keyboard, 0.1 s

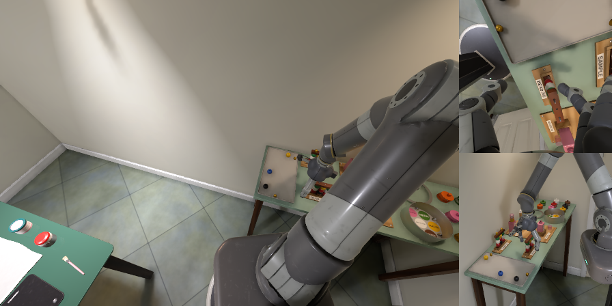R 382 772 434, 2 100 0, 63 -1 78, 99, tips 0 -68 176, 30 125 157, 0 55 178, -30 125 157. Base. Camera 895, 0 78 63, 100 0 0

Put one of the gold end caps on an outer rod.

> a11 f2 q7 x19 thumb 0 3 0 middle 0 -4 -4
